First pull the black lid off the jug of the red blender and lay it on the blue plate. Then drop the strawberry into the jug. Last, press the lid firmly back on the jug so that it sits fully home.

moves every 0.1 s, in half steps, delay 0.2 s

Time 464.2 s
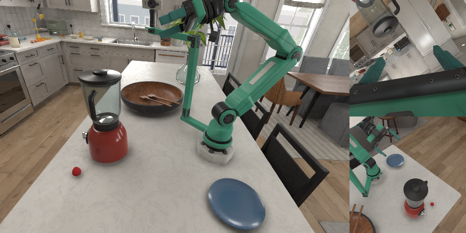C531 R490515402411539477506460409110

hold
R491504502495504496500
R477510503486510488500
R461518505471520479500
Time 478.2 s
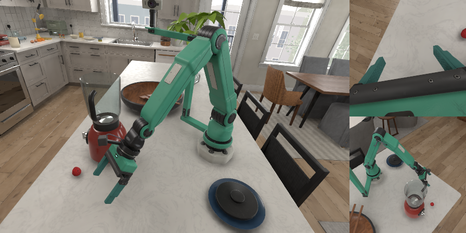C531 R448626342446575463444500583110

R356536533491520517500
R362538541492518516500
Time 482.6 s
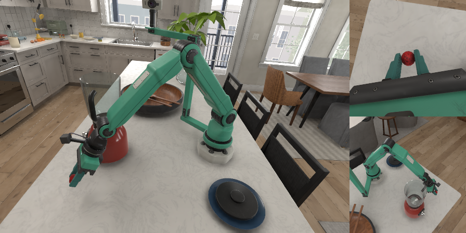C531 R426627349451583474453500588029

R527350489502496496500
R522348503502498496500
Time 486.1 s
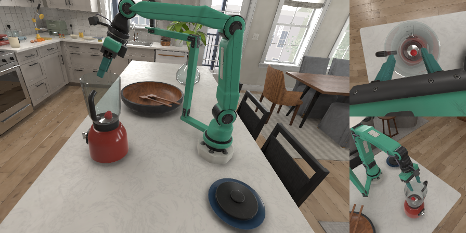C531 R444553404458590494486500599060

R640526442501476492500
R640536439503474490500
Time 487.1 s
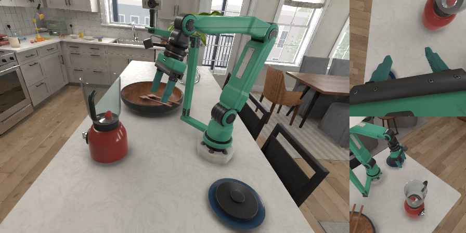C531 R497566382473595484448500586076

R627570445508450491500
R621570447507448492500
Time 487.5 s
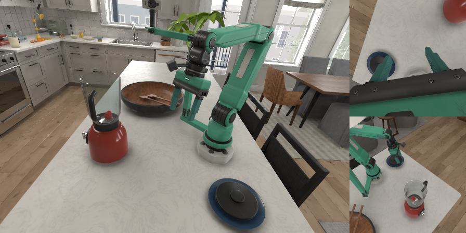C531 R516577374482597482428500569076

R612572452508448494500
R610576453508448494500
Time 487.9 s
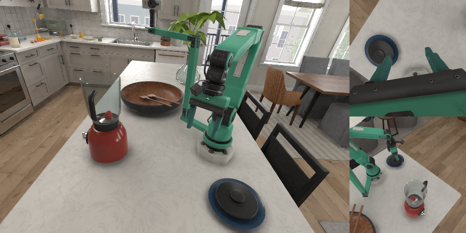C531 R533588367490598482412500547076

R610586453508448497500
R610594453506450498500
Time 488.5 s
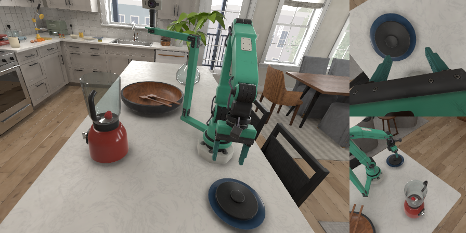C531 R557608356499599486400500507076

R547578479
R529552488
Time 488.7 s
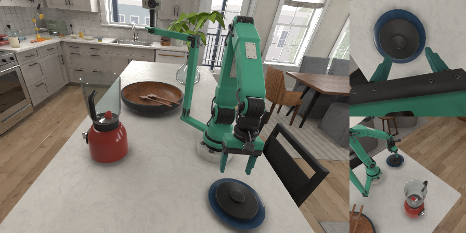C531 R563617353500599488400500497076

R515528493500496500500
hold
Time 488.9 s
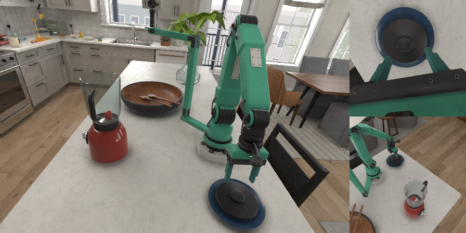C531 R567623352501599489400500493076

hold
hold
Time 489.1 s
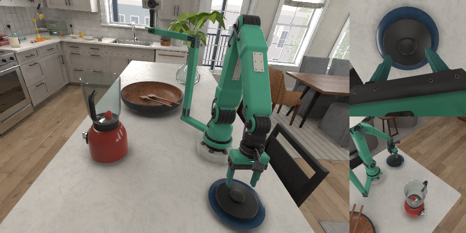C531 R568625351501599489400500492076

hold
R500516497
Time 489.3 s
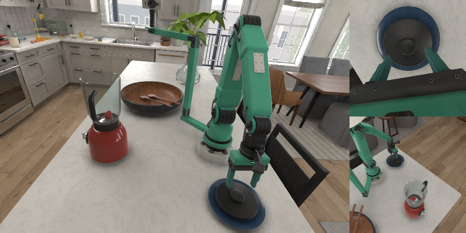C531 R568625351501599489400500492076

R500532497
R501554494
R499566493
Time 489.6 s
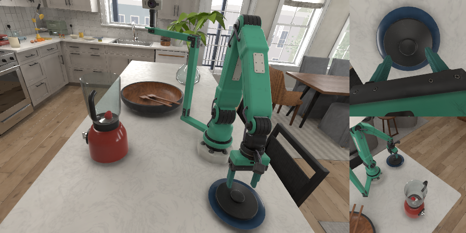C531 R568626351501599489400500492076

R499564493
R501552494
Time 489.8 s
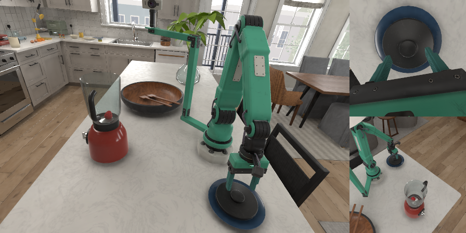C531 R568630351501599489400500492076

R500532497
hold
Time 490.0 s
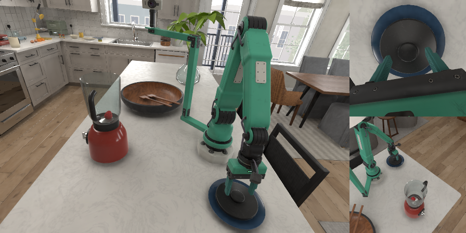C531 R568636350501599489400500492076

R500506500
hold
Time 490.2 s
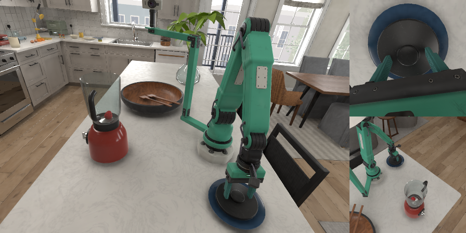C531 R568638350501599489400500492076

hold
hold
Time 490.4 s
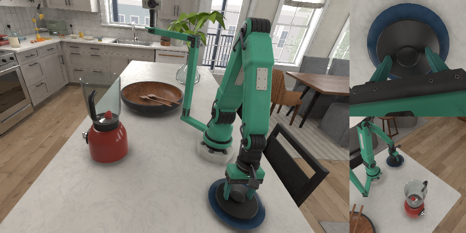C531 R568639350501599489400500492076

R500500500500500500462
hold
hold
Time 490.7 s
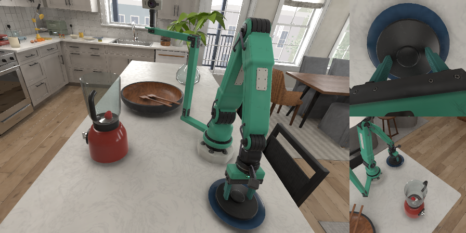C531 R568639350501599489400500492076

hold
hold
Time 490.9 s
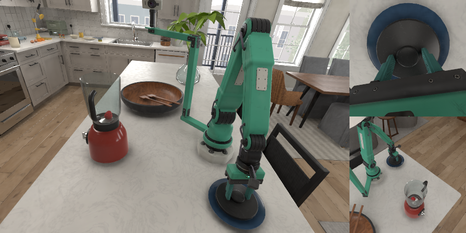C531 R568639350501599489400500492051

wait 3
R500488500
R500472500
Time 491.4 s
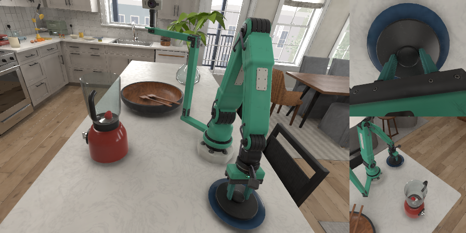C531 R568639350501599489400500492051

R494444502500502500500
R485420507500506500500
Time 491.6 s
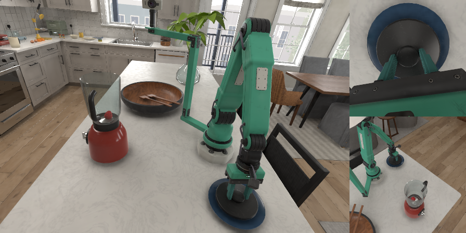C531 R568637350501599489400500492051

R468398514500514500500
R450386521500522500500
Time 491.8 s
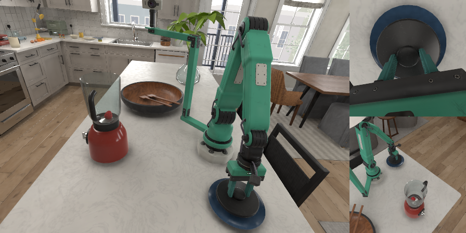C531 R567632350501599489400500493051

R434380529500528500500
R421382536500534500500
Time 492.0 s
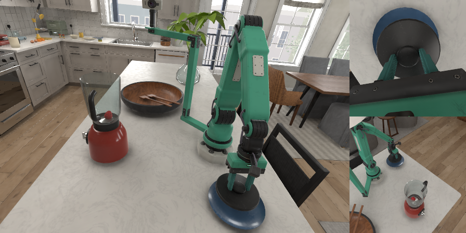C531 R564623351500599489400500498051

R414384539500538500500
R409388543500542500500
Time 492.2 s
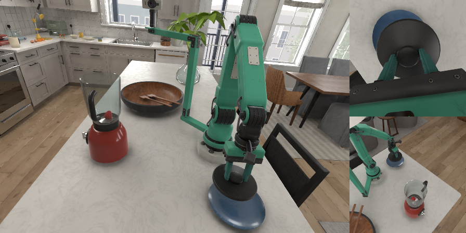C531 R559613354499599488400500506051

R403390545502544499500
R399394546502548499500
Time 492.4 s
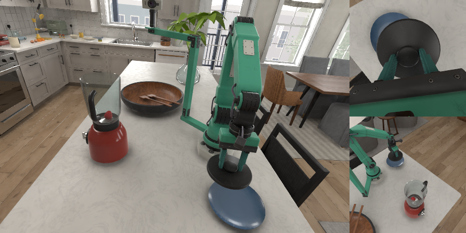C531 R552605357498599488401500517051

R396398545502550499500
R394402546500550500500
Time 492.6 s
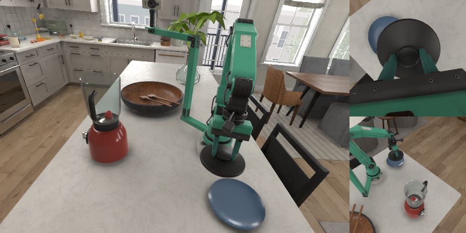C531 R545596360497599489404500529051

R391406549500552500500
R391408552500552500500
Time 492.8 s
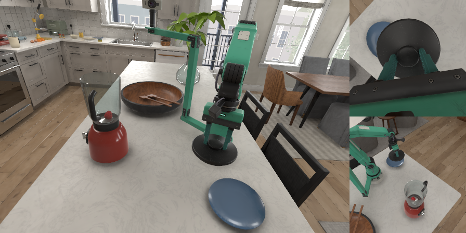C531 R537588363495599490409500542051

R388410551500552500500
R386414553500552500500
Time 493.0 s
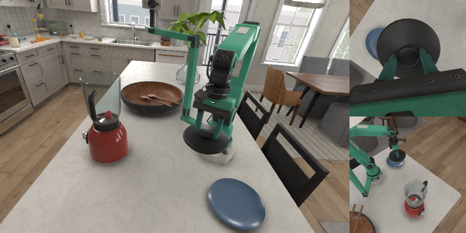C531 R529581367494599490416500554051

R382416553500550500500
R379420556500550500500
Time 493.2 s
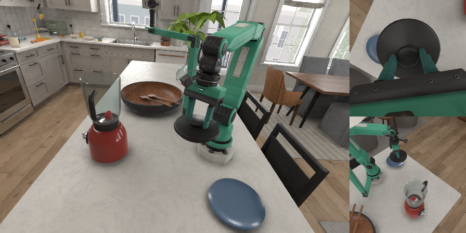C531 R520574371493599491424500565051

R377422557500548500500
R376426558500546500500
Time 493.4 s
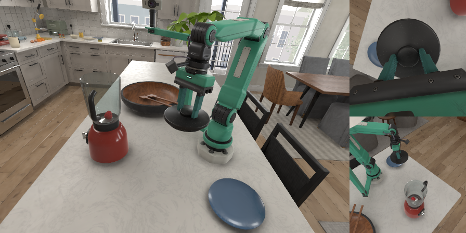C531 R511567375492599492434500575051

R373430558500542500500
R371434559500540500500
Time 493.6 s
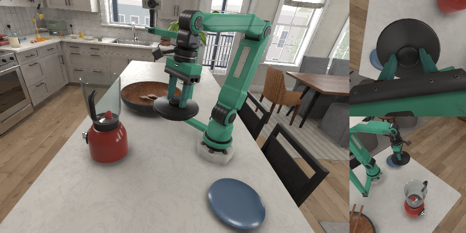C531 R502561379491599494444500583051

R370440560500536500500
R368444559500534500500
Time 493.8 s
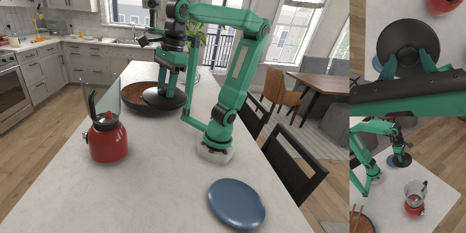C531 R492556383490599495453500588051

R367450560500532500500
R364454560500530500500
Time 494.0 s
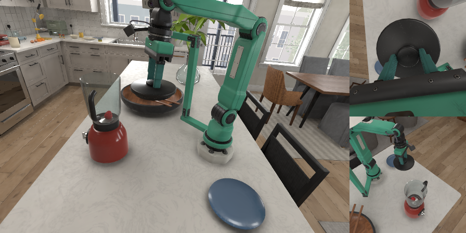C531 R483551387490599496462500592051

R363462561500528500500
R361470562500526500500
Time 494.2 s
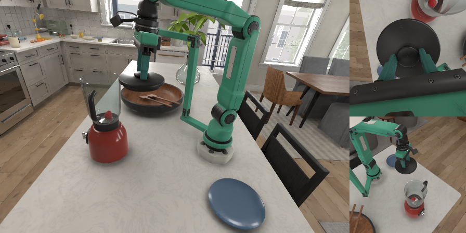C531 R472547392490599497470500595051

R361482562500524503500
R365496561500522503500
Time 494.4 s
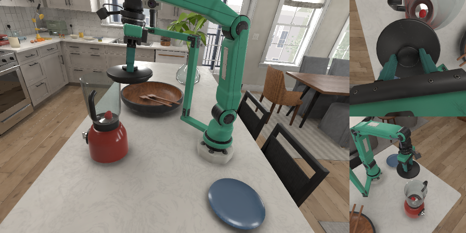C531 R462544396490599498477500597051

R378516554500518503500
R397534547500514500500
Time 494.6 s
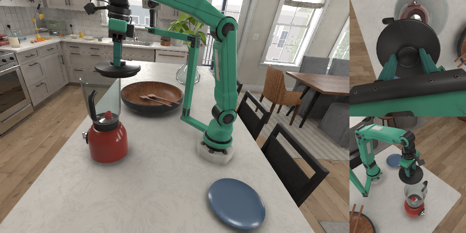C531 R451543401489599498483500599051

R429544532
R459544519
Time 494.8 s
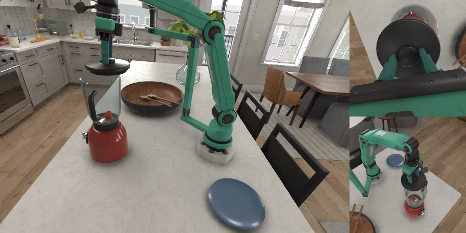C531 R442545405489599499487500599051

R482532506
hold
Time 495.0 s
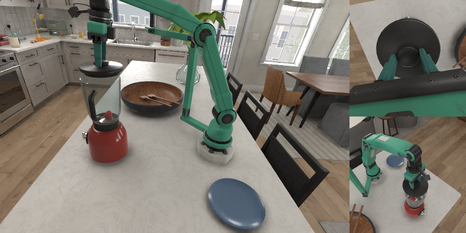C531 R438548407489599499489500599051

hold
hold
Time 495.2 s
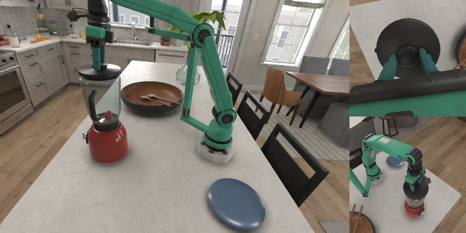C531 R437551407489599499489500599051

hold
R500502500
R500506500
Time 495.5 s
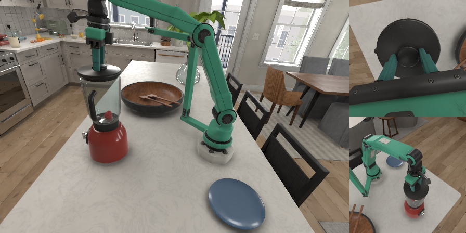C531 R437551407489599499489500599051

R500510500
R500512500
R500514500
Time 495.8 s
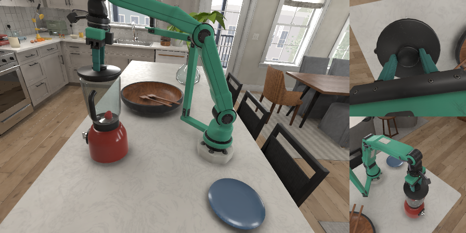C531 R437551407489599499489500599051

R500514500
R500514500
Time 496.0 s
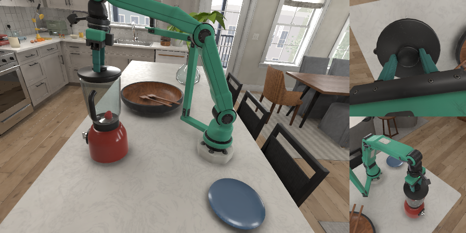C531 R437552407489599499489500599051

R500516500
R500516500
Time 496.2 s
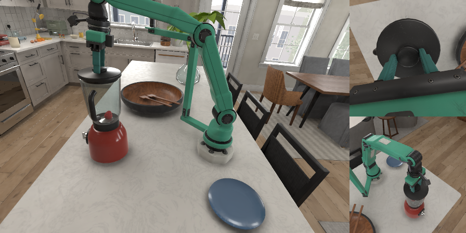C531 R437554407489599499489500599051

R500516500
R500514500
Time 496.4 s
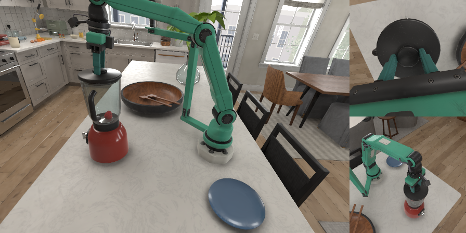C531 R437555407489599499489500599051

R500518500
R500522500500502500500
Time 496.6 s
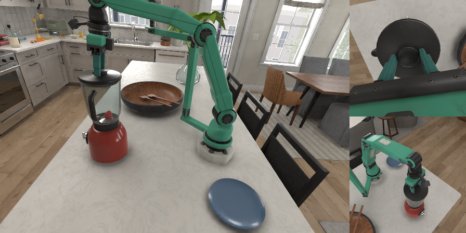C531 R437555407489599499489500599051

R500528500
R500532500
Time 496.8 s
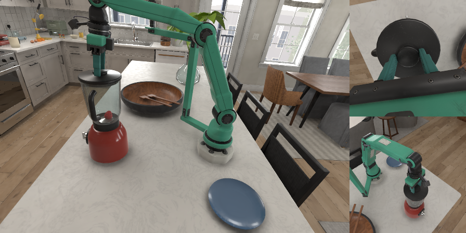C531 R437555407489599499489500599051

R500500500500500500500
R500500500500500497500
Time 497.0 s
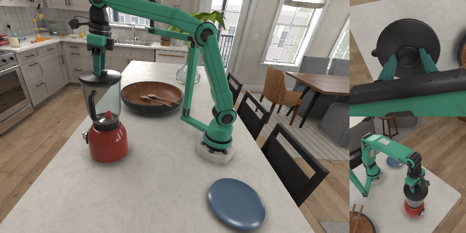C531 R437555407488599499489500599051

hold
hold
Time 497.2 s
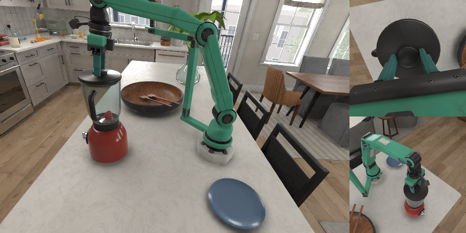C531 R437555407487599499489500599051

hold
hold
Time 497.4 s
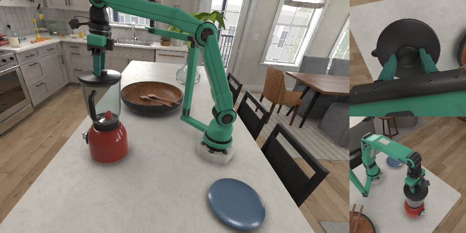C531 R437555407488599499489500599051

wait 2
R500500500500502497525
hold
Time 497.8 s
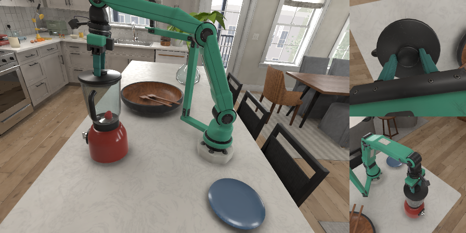C531 R437555407488599499489500599051

hold
R500500500500500500500
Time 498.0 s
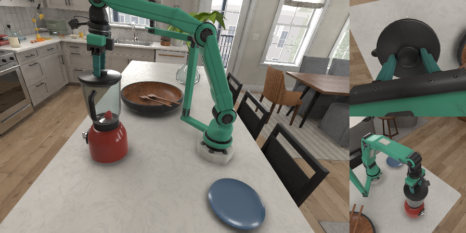C531 R437555407489599499490500599076

R501498502
R503484500
R503466500
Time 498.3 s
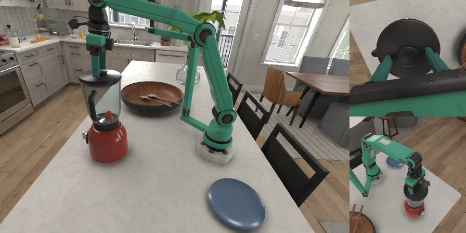C531 R437555407489599499490500599076

R508442501499500506500
R514422502498500514500
